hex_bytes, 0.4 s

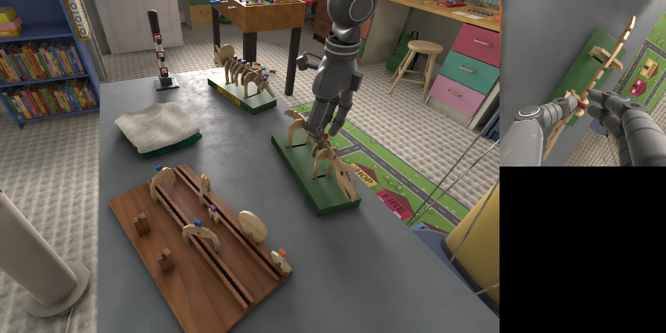R 176 353 518, 4 100 9, 66 -9 75, 18, tips 0 -21 176, 15 19 178, -15 19 178. Camera 500, 1 67 74, 100 -2 0

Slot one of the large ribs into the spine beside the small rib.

9D85CC635801848697DF0800800800800800800800800800
